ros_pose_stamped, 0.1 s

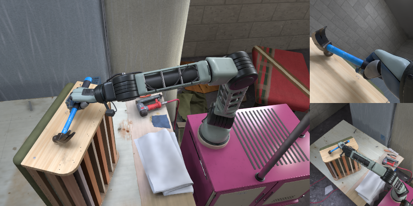R 973 87 535, 54 -7 -84, 82 -18 54, 0, tips 12 41 101, 17 38 104, 5 41 103, -9 35 99, -23 40 91. Camera 826 672 1167, -17 -67 -73, -98 19 5
pose: {position: {x: 0.9732, y: 0.0874, z: 0.5353}, orientation: {x: 0.743, y: 0.606, z: 0.195, w: 0.204}}
gripper: {position: 0.0000}
thumb: {thumb_x: 0.0115, thumb_y: 0.0414, thumb_z: 0.1013}
index: {index_x: 0.0175, index_y: 0.0375, index_z: 0.1037}
middle: {middle_x: 0.0047, middle_y: 0.0412, middle_z: 0.1035}
ring: {ring_x: -0.0094, ring_y: 0.0354, ring_z: 0.0993}
little: {little_x: -0.0231, little_y: 0.0400, little_z: 0.0907}

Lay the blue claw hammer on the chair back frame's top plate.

pose: {position: {x: 0.9758, y: 0.0857, z: 0.5332}, orientation: {x: 0.729, y: 0.616, z: 0.209, w: 0.213}}
thumb: {thumb_x: 0.0174, thumb_y: 0.0665, thumb_z: 0.0845}
index: {index_x: 0.0155, index_y: 0.0225, index_z: 0.0952}
middle: {middle_x: 0.0046, middle_y: 0.0333, middle_z: 0.0993}
little: {little_x: -0.0229, little_y: 0.0400, little_z: 0.0907}
